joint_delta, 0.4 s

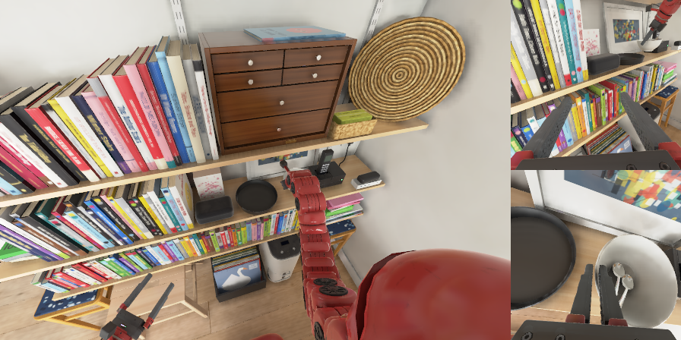R joints 12 10 7 26 15 -32 163, 698 -326 91, 60 -11 -79, 8 -98 20, 9. L joints 44 -6 25 25 -47 23 -96, 429 237 57, 81 -57 -15, -57 -82 2, 80. Torso joints 786. Camera 163 -23 760, 69 -20 -69, -27 -96 0

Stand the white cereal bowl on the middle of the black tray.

R436495444519375477486491 L500500500500500500499500
